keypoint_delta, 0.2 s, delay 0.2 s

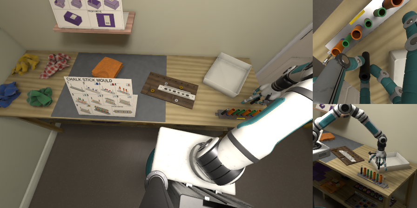R 652 731 383, -1 100 0, 11 0 99, 14, tips 0 -14 147, 93 -30 143, 9 13 146, -9 13 147, -94 -31 143. Base. Head 12 64. Camera 895, 0 90 44, 100 0 0

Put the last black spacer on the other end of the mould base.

R578494459502501512499501486t500506497i500500500m498497498r502496497l499500500 E500500
